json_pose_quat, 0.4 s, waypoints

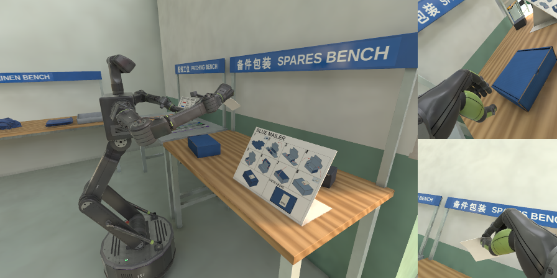R 552 -342 426, 50 76 -42, 53 11 84, 0, tips 15 39 124, 17 50 125, 6 44 66, -10 42 60, -22 41 54. L 444 181 191, 28 -14 -95, -82 47 -32, 26, tips 15 -26 124, 21 -67 125, 4 -67 126, -12 -68 122, -27 -70 110. Base. Camera 113 -1333 543, 31 90 -31, 94 -34 -3
{"right": {"position": [0.552, -0.342, 0.426], "rotation": [0.053, 0.395, 0.745, 0.535], "gripper": 0.000, "thumb": [0.015, 0.039, 0.124], "index": [0.017, 0.050, 0.125], "middle": [0.006, 0.044, 0.066], "ring": [-0.010, 0.042, 0.060], "little": [-0.022, 0.041, 0.054]}, "left": {"position": [0.444, 0.181, 0.191], "rotation": [0.088, -0.495, 0.854, -0.134], "gripper": 0.026, "thumb": [0.015, -0.026, 0.124], "index": [0.021, -0.067, 0.125], "middle": [0.004, -0.067, 0.126], "ring": [-0.012, -0.068, 0.122], "little": [-0.027, -0.070, 0.110]}, "base": [0.000, 0.000, 0.000]}

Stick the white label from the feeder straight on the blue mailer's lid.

{"right": {"position": [0.543, -0.254, 0.374], "rotation": [0.060, 0.431, 0.715, 0.547], "thumb": [0.017, 0.044, 0.122], "index": [0.018, 0.046, 0.124], "middle": [0.006, 0.044, 0.067], "little": [-0.021, 0.041, 0.054]}, "left": {"position": [0.486, 0.165, 0.178], "rotation": [0.056, -0.362, 0.926, -0.096], "middle": [0.004, -0.067, 0.125], "little": [-0.027, -0.070, 0.109]}}
